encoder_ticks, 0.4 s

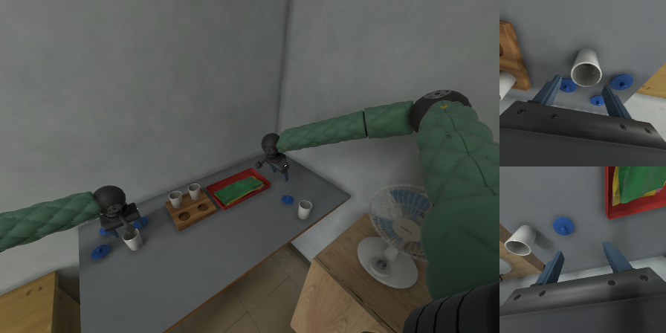R joints 101 55 -124 99 -106 75 -55, 795 -465 147, 9 -34 -94, 97 23 1, 74. L joints 79 47 -99 108 61 -73 81, 771 211 100, 25 6 -97, -23 97 0, 76. Torso joints 853. Base. Camera 146 -34 744, 75 -31 -58, -38 -92 0
3196,2674,642,3176,839,2900,1426,74,2942,2583,925,3277,2743,1216,2965,76,853,0,0,2048

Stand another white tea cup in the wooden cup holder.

3196,2674,642,3176,839,2900,1426,74,2924,2578,910,3262,2724,1239,2970,76,853,0,0,2048
